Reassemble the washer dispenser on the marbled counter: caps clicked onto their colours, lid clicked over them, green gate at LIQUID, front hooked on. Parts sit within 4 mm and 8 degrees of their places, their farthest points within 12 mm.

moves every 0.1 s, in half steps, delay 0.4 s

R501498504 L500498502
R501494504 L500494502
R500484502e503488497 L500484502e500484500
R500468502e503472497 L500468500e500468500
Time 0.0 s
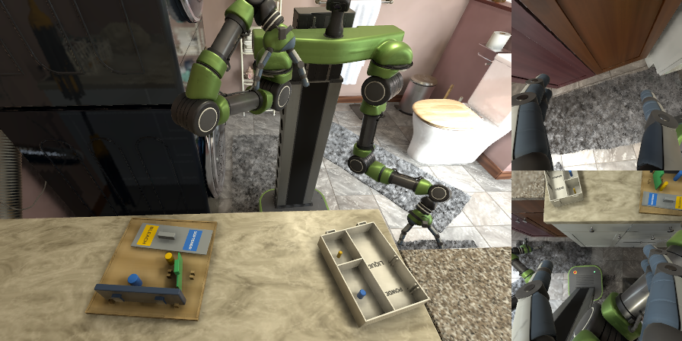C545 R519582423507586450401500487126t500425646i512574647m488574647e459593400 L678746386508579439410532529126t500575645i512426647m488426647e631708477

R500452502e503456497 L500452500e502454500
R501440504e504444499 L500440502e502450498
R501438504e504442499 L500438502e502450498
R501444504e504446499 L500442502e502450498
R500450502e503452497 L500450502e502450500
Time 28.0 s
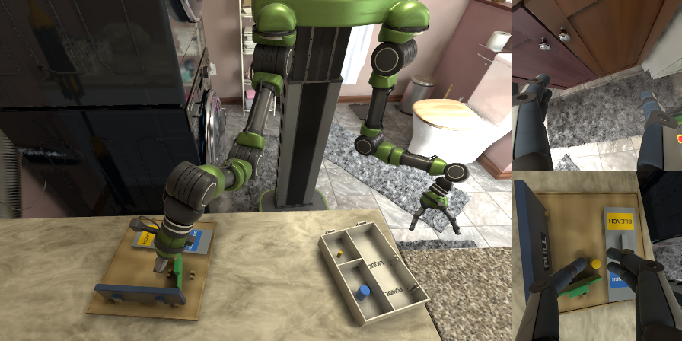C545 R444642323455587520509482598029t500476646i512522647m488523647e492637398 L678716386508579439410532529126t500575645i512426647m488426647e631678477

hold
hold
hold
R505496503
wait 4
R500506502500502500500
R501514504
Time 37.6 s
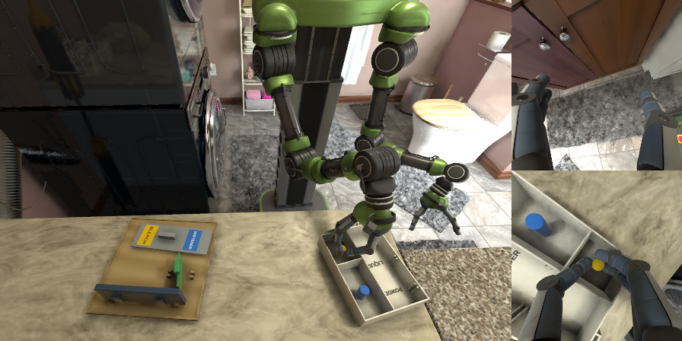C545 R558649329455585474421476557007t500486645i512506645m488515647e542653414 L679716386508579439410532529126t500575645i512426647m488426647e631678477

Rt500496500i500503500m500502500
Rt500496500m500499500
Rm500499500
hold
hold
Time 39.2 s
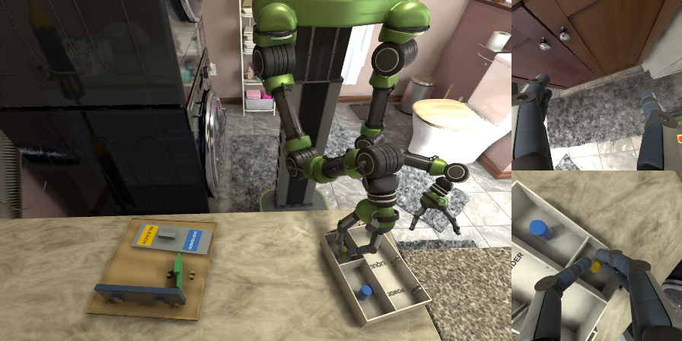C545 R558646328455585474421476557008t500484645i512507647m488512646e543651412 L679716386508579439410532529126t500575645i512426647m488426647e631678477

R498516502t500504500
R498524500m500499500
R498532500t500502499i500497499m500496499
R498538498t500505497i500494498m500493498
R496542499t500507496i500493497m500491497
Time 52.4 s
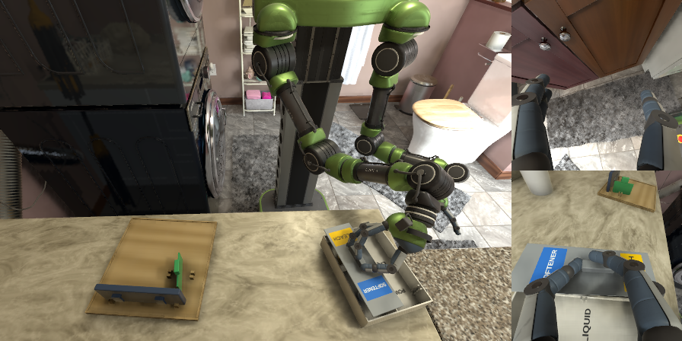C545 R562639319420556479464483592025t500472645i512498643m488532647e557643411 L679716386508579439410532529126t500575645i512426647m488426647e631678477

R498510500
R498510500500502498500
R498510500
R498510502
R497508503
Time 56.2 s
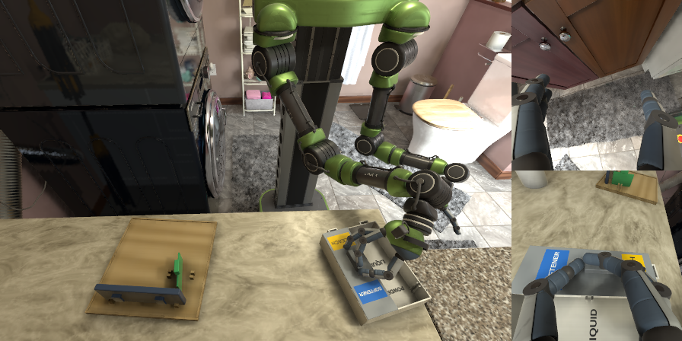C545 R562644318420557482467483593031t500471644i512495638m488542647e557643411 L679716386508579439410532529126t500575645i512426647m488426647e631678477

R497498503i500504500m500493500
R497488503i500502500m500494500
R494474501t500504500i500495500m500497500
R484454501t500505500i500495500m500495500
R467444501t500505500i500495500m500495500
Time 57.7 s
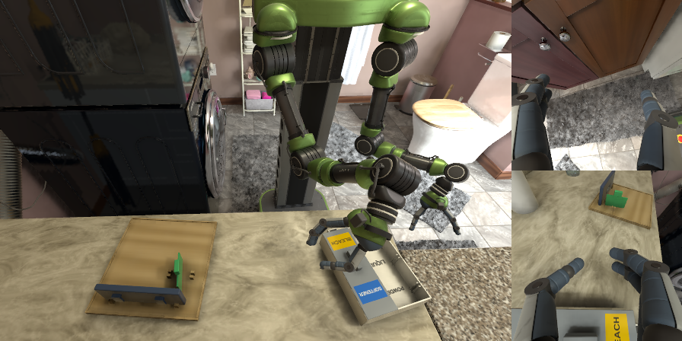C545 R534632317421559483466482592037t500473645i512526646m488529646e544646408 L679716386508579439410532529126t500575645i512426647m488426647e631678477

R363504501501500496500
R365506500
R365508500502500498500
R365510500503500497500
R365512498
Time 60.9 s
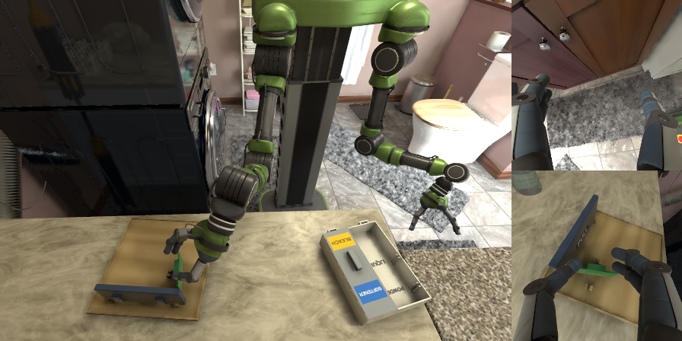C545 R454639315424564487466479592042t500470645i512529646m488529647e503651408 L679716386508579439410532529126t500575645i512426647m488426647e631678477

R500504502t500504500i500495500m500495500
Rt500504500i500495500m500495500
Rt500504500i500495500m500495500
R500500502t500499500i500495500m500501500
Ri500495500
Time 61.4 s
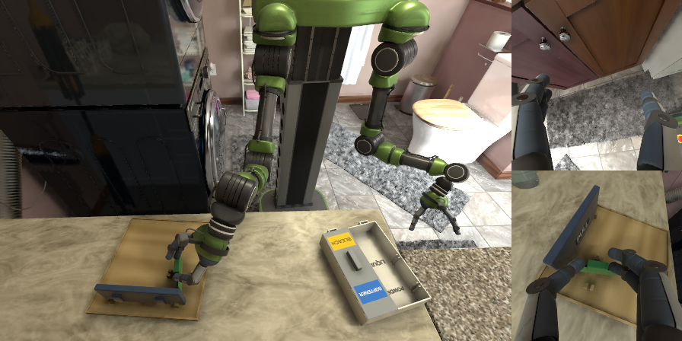C545 R454644315425565487466480592032t500475645i512524646m488524646e503653409 L679716386508579439410532529126t500575645i512426647m488426647e631678477

Ri500495500m500500499
Ri500495500
Ri500495500
Ri500495500
Ri500495500m500501500
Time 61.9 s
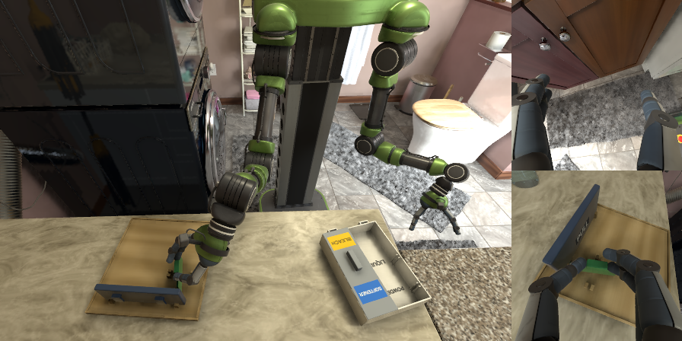C545 R454645315425565487466480592026t500476645i512516647m488523647e503653409 L679716386508579439410532529126t500575645i512426647m488426647e631678477

Ri500495500
Ri500495500
Rt500504499i500498499m500497500
Rt500503500i500498500
Rt500504500m500496500
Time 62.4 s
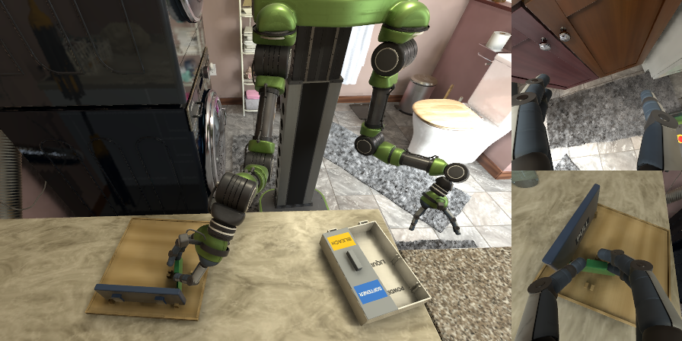C545 R454645315425565487466480592023t500476645i512509647m488522646e503653409 L679716386508579439410532529126t500575645i512426647m488426647e631678477

Rt500502499i500497499m500497499
Rt500507497i500494497m500494498
Rt500511496i500491496m500490497
Rm500490497
Rm500488496
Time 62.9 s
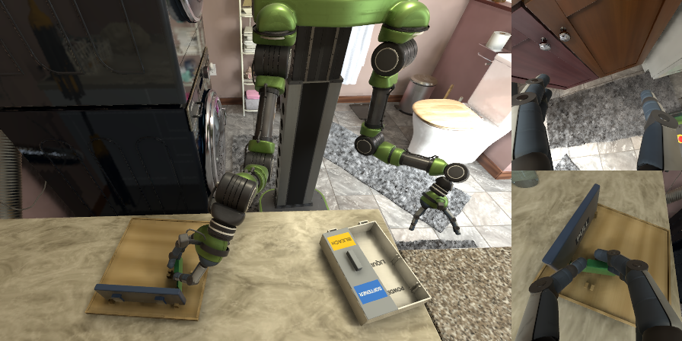C545 R454645315425565487466480592019t500478645i512505647m488522647e503653409 L679716386508579439410532529126t500575645i512426647m488426647e631678477

hold
Rm500487496
R501498504
R501486504
R500472502
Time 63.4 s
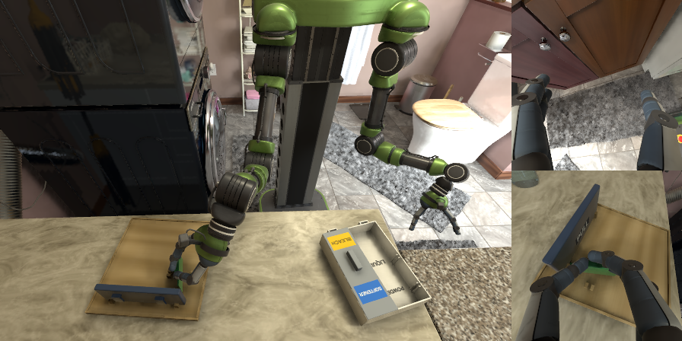C545 R454645315425565487466480592011t500481644i512496643m488523647e503653409 L679716386508579439410532529126t500575645i512426647m488426647e631678477

R500450502
R500436502
R500418502
R507406503500496500500
R532400505500486500500
R563404507500474500500
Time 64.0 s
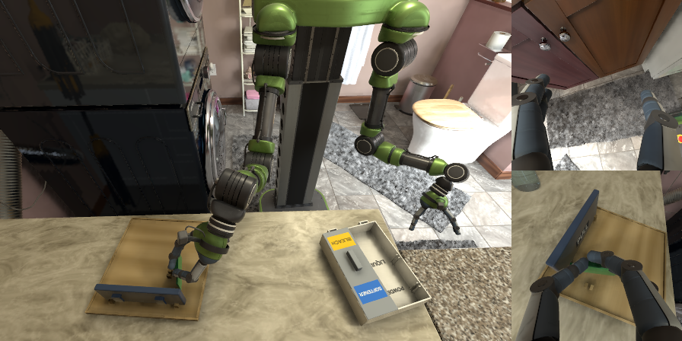C545 R454641315425565487466480592011t500481644i512496643m488522647e503651408 L679716386508579439410532529126t500575645i512426647m488426647e631678477

R592418511500462502500
R609436512500456502500
R621456513502454500500
R625468512502456500500
R627478512502456500500
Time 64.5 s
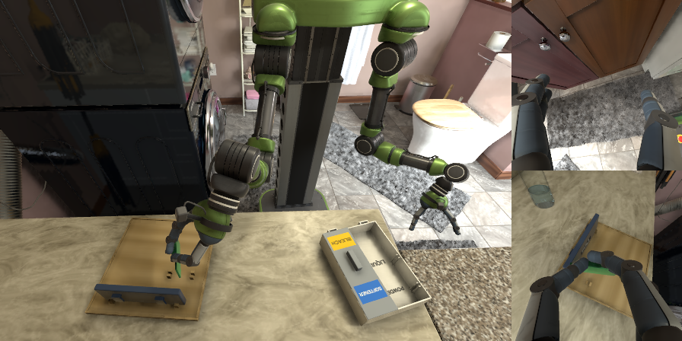C545 R457623315426565483462480590011t500481644i512496643m488522647e503644401 L678716386508579439410532529126t500575645i512426647m488426647e631678477

R627486512500454500500
R627492512500454500500
R627496512502454500500
R627500512502454500500
R627506512502454500500
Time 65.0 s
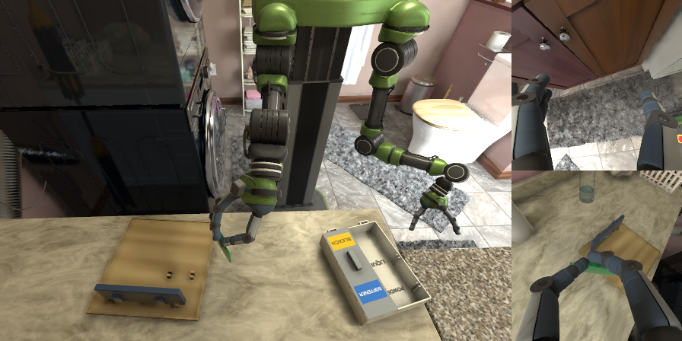C545 R485611317436564458432479570011t500481644i512496643m488522647e512644400 L679716386508579439410532529126t500575645i512426647m488426647e631678477

R627510510500454500500
R627514510500454500500
R625518510500454500500
R625522510502454500500
R623526511502454500500
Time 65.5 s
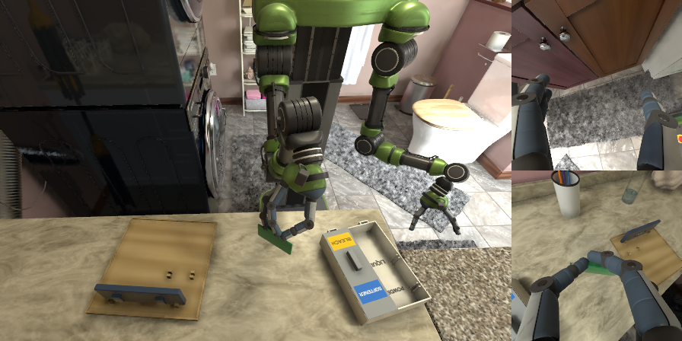C545 R514611319454564438412478542011t500481644i512496643m488522647e521646402 L679716386508579439410532529126t500575645i512426647m488426647e631678477

R623530509500452500500t500508498m500486495
R621536509500452498500
R619540509500454498500
R617546510500454500500
R610550509500454500500
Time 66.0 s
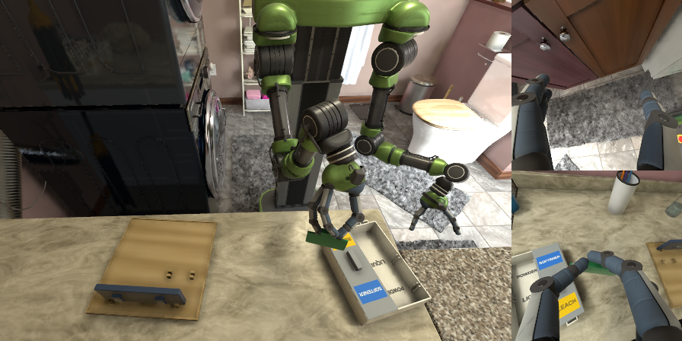C545 R543615320478565427403477509011t500481644i512496643m488522647e529649406 L679716386508579439410532529126t500575645i512426647m488426647e631678477

R595548506500460500500
R577544506500466500500
R552532505500476500500
R531520504500484498500
R515510503
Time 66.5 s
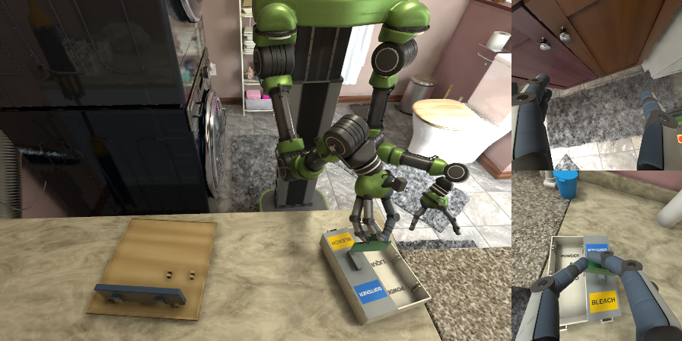C545 R571625322505565424406477474011t500480644i512496643m488522646e535652411 L679716386508579439410532529126t500575645i512426647m488426647e631678477

hold
hold
hold
hold
hold
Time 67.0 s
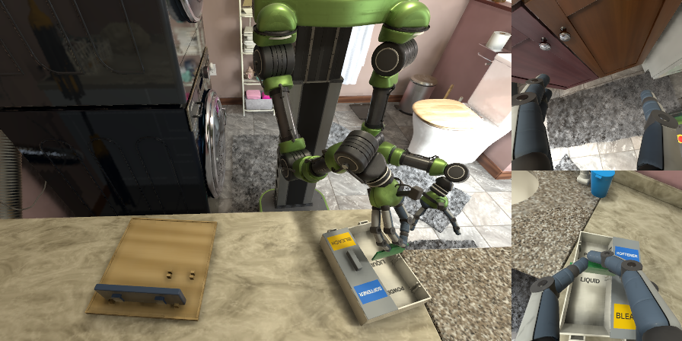C545 R583632323518565426412477458011t500480644i512496643m488522646e537654413 L679716386508579439410532529126t500575645i512426647m488426647e631678477

hold
hold
hold
R496498501
hold
hold
R497498503
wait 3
R498502502502500502500
R498506500
R498508500502500502500
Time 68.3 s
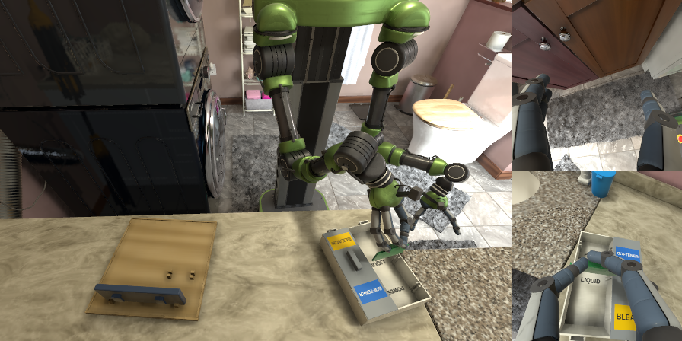C545 R583632323519564426412477458011t500480644i512496643m488522646e537654413 L679716386508579439410532529126t500575645i512426647m488426647e631678477

R496508501
R497510503
R497512503
R498512502
R498512502
R498512502
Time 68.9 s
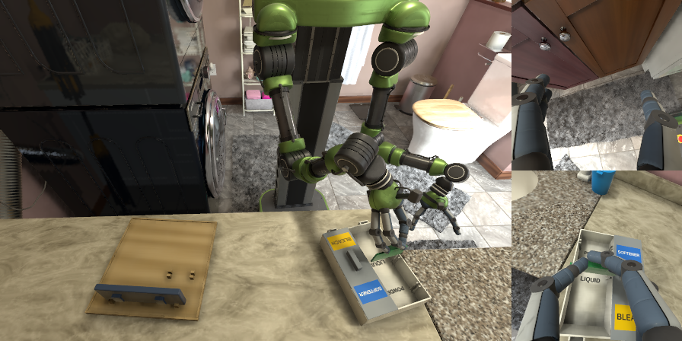C545 R583633322518566427412477458011t500480644i512496643m488522646e537654413 L679716386508579439410532529126t500575645i512426647m488426647e631678477

R498512502
R498514502
R498518500i500498499m500485495
R498522500
R498522500
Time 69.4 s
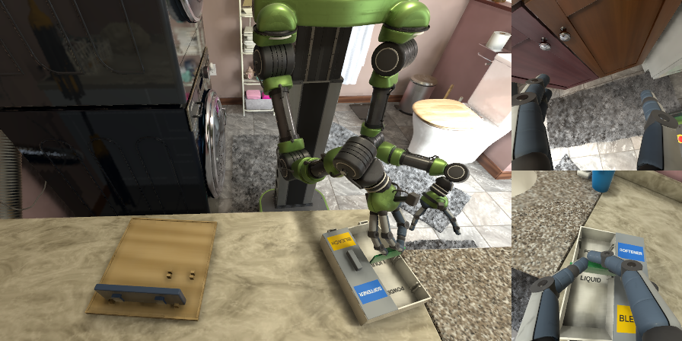C545 R583636323518565427412477458011t500480644i512496643m488522646e536655414 L679716386508579439410532529126t500575645i512426647m488426647e631678477

R496522501
R496522501
R496522501
R496522501
R496522501
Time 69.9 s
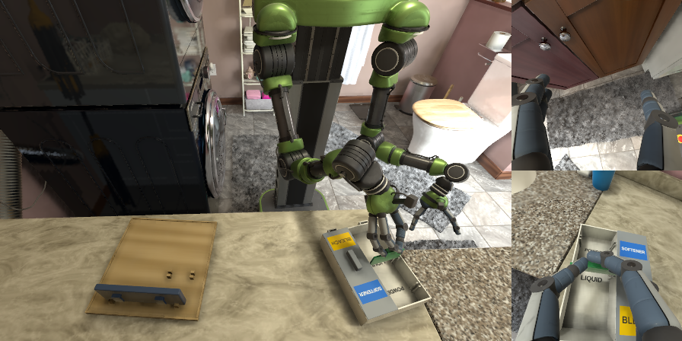C545 R583638323518565426412477458011t500481644i512495642m488522646e536657416 L679716386508579439410532529126t500575645i512426647m488426647e631678477

R496522501
R496522501
R498496500500500500500
hold
hold
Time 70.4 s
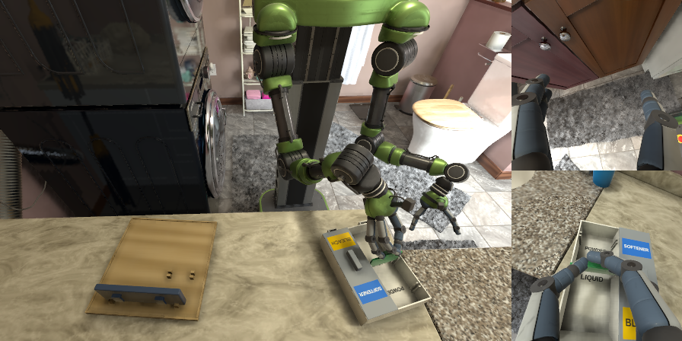C545 R583641323518565426412477458011t500481644i512495642m488522646e535658417 L679716386508579439410532529126t500575645i512426647m488426647e631678477

R497494503500500500500
hold
R497496505
hold
hold
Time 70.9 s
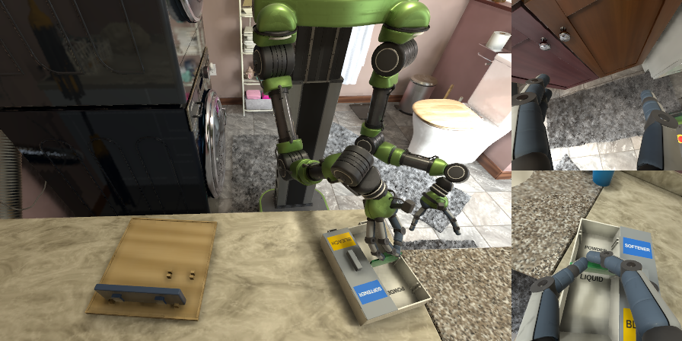C545 R583642322518565426412477458011t500480645i512495642m488522646e535658417 L679716386508579439410532529126t500575645i512426647m488426647e631678477

R498502502t500511497m500484495
R498506502i500498499
R498508502m500483494
R498510502
R498512502
R498516502502500502500
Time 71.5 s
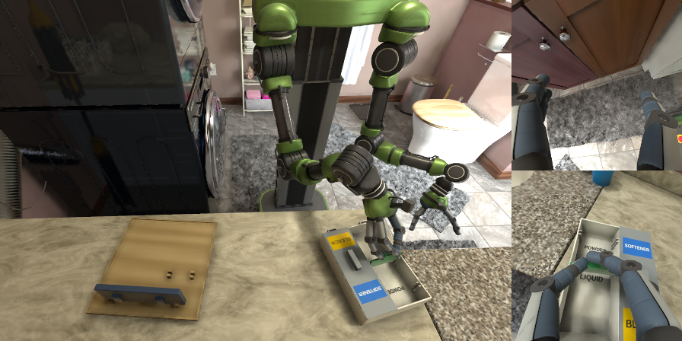C545 R583642322518565426412477458011t500480645i512495642m488522646e535658417 L679716386508579439410532529126t500575645i512426647m488426647e631678477

R498520502
R498522500
R496522501
R496522501
R497518503
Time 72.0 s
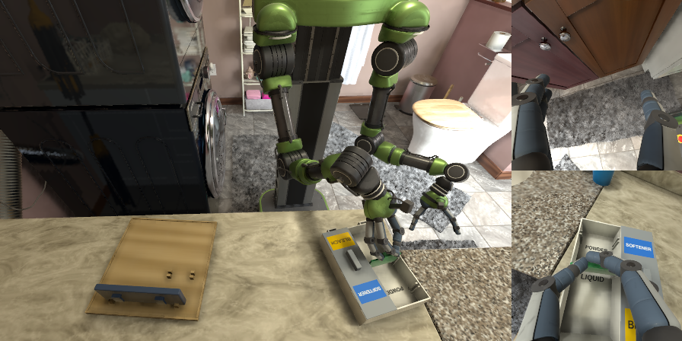C545 R583643323518565426412476458010t500481645i512494642m488522646e535659418 L679716386508579439410532529126t500575645i512426647m488426647e631678477

hold
hold
hold
R498504502t500510497i500499501m500484495
R498498502t500504499i500499500m500493498
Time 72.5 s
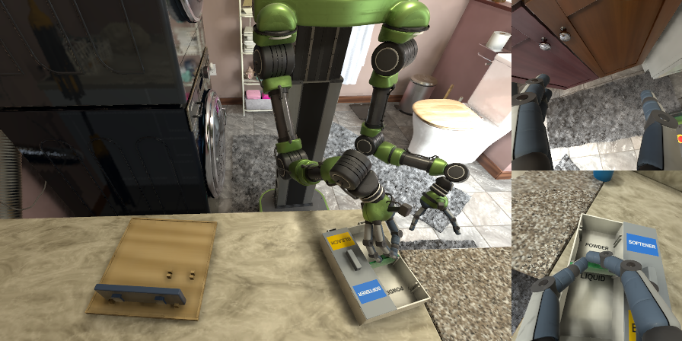C545 R583646323518565426412476458010t500481645i512494642m488522646e535659419 L679716386508579439410532529126t500575645i512426647m488426647e631678477

Rt500499500i500501500m500501500
R498496500t500498500i500502500m500502500
Rt500497500i500504500m500503500
R498494502t500497500i500505500m500503500
Rt500493500i500517503m500507500
R498496502t500495500i500525504m500504500
Rt500498500i500523504m500501500
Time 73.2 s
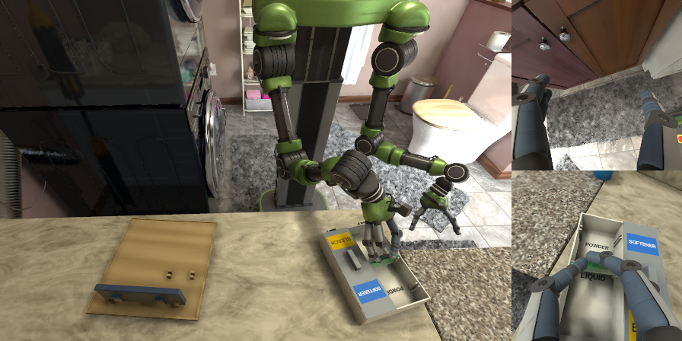C545 R583646323518566427412477458012t500479645i512494642m488524646e535659419 L679716386508579439410532529126t500575645i512426647m488426647e631678477

Ri500515502m500496500
Ri500508501
R498496502
R498486502m500499500
R497472503t500503500i500498500m500497500
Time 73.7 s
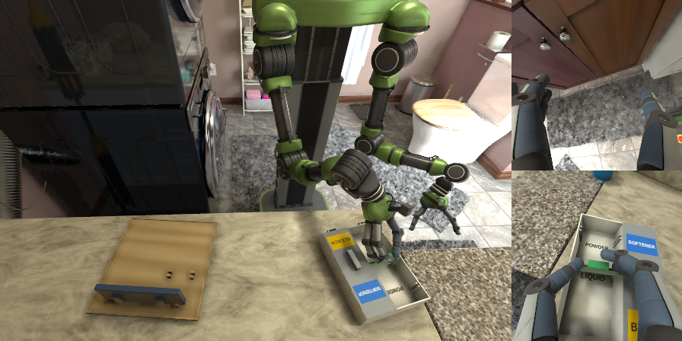C545 R583645323518566427412476458034t500473645i512517646m488529646e535659419 L679716386508579439410532529126t500575645i512426647m488426647e631678477

R486456501500502498500
R469446498500508498500i500498500
R439450493502520498500t500504499i500496499m500496499
R410462489502532498500t500499500i500501500m500500501
R393476488503540497500t500500501i500501500m500500501
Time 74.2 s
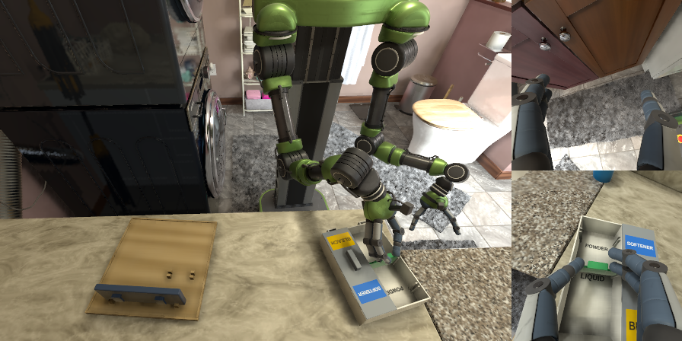C545 R583643323518566427413476458034t500474645i512524646m488525646e535658418 L679716386508579439410532529126t500575645i512426647m488426647e631678477

R391484487503544495500t500499501
R393488488503546495500
R393490488503546495500
R395492488501546496500
R395494486501546496500
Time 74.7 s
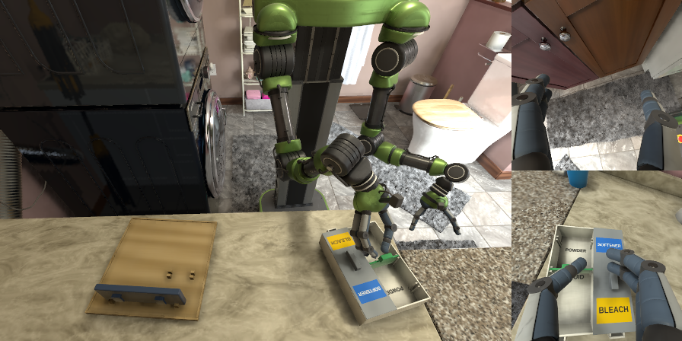C545 R569634320507566426406478472029t500476645i512522646m488523647e532656414 L679716386508579439410532529126t500575645i512426647m488426647e631678477

R395496486501546496500
R395496486501546496500
R393496488501546496500
R395496488499546494500
R395498486499546494500
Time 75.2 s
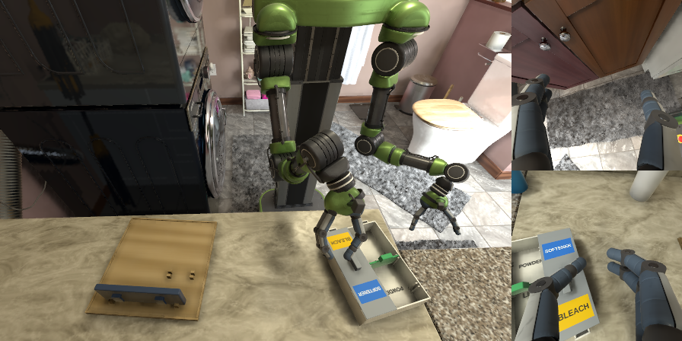C545 R545632317484568429402483506029t500476646i512523646m488523647e526657413 L679716386508579439410532529126t500575645i512426647m488426647e631678477

R395498486499546494500
R395498486499544496500
R395500486497544497500
R395502486497546497500
R395502486497546495500
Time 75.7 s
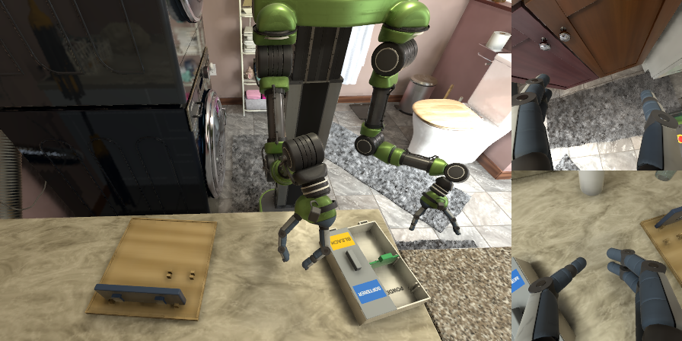C545 R524632314465570438408486536029t500476646i512523646m488523647e521656411 L679716386508579439410532529126t500575645i512426647m488426647e631678477

R393500486497546495500
R393502486497544497500
R395504486497544497500
R395504486497546497500
R394504484495546497500
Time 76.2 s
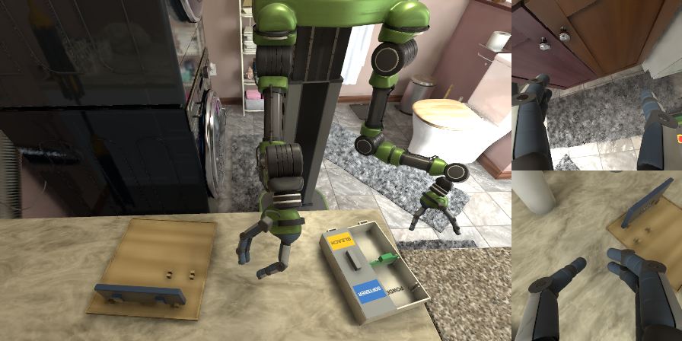C545 R497632310447571454428490569029t500476646i512523646m488523647e515653408 L679716386508579439410532529126t500575645i512426647m488426647e631678477

R394504484495546497500
R395506486495544497500
R395508486495544497500
R393508486494544499500
R397508485494544499500
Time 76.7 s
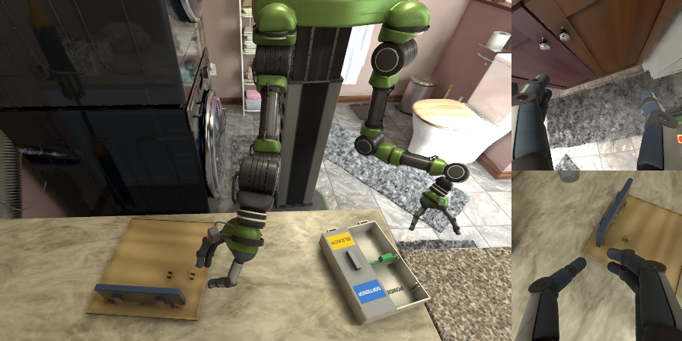C545 R473633306437573473456494589029t500476646i512523646m488523647e508647403 L679716386508579439410532529126t500575645i512426647m488426647e631678477

R408508489496538499500
R427508491496532499500
R448506495496522499500
R469504496498514500500
R484500499
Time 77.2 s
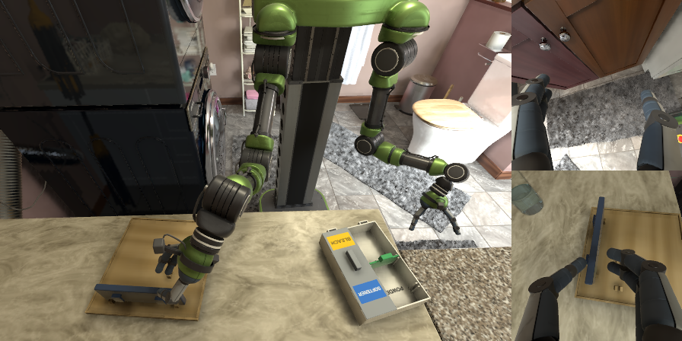C545 R450636303433574494489498599029t500476646i512523646m488523647e500638397 L679716386508579439410532529126t500575645i512426647m488426647e631678477

hold
R498498502498500500500
hold
hold
hold
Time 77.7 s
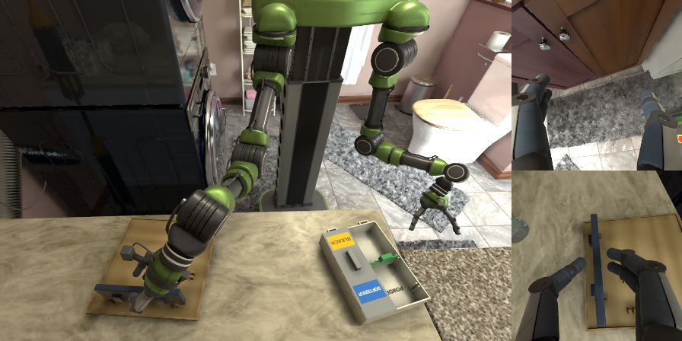C545 R438637301433574504506500600029t500476646i512523646m488523647e496631393 L678716386508579439410532529126t500575645i512426647m488426647e631678477

hold
hold
hold
R505498503
hold
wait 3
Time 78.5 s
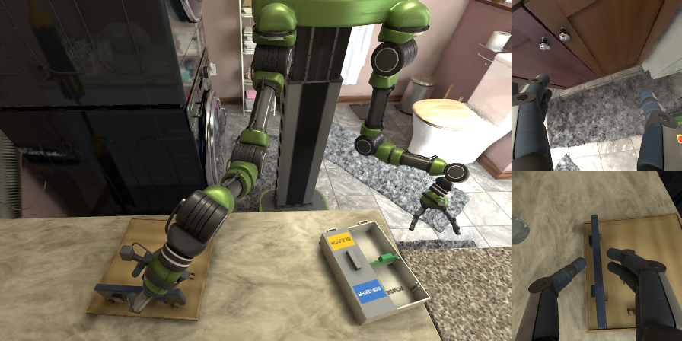C545 R438637301433574504506500600029t500476646i512523646m488523647e495631393 L678716386508579439410532529126t500575645i512426647m488426647e631678477

R500502502
R501510504
R501518504
R501524504
R498526502
R498524502t500505500i500497501m500494500
R500520502i500496501
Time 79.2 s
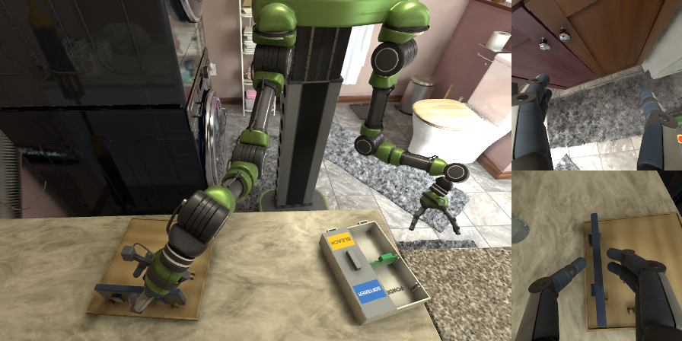C545 R438638301433574504506500600029t500476646i512523646m488523647e496632393 L679716386508579439410532529126t500575645i512426647m488426647e631678477

R501514504t500505500i500495500m500493499
R501508504t500505500i500494500m500493500
Rt500505500i500494500m500494500
Rt500505500i500495500m500494500
Rt500503500i500494500m500494500
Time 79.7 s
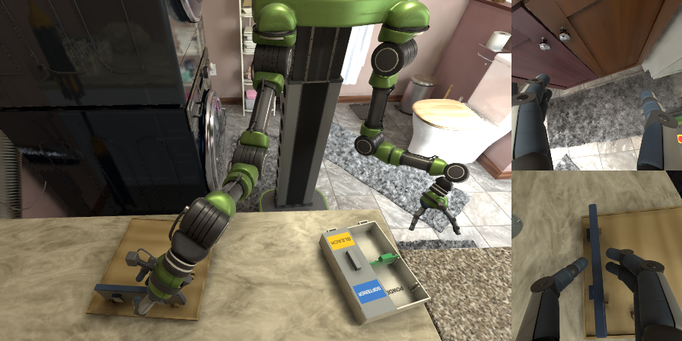C545 R438644301433574504506500600023t500480646i512521647m488519647e496634395 L678716386508579439410532529126t500575645i512426647m488426647e631678477

Rt500500499i500494499m500499499
Ri500494500m500499499
Rt500508497i500496498m500493497
Rt500515495i500493497m500489496
Rt500520492i500490494m500485494
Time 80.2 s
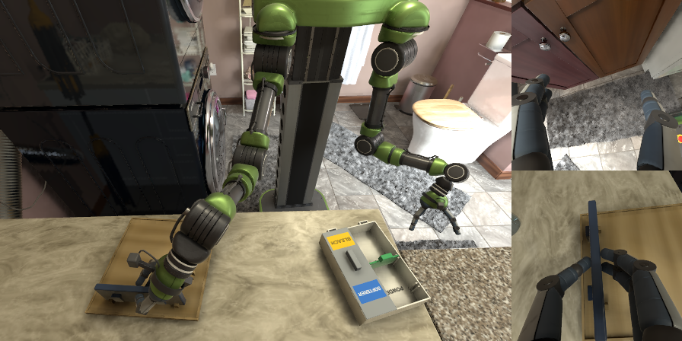C545 R438645301433574504506500600011t500485646i512513647m488512648e496635395 L679716386508579439410532529126t500575645i512426647m488426647e631678477

Rt500518492i500488494
Rt500516493
hold
hold
R500484502
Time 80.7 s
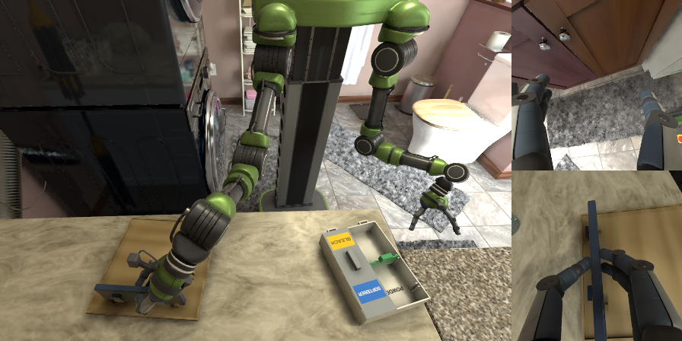C545 R438645301433574504506500600008t500486645i512512647m488511647e496635395 L678716386508579439410532529126t500575645i512426647m488426647e631678477

R500468502
R500446502500500500500
R503430503
R502414502
R503404503
R503398503
R509398506
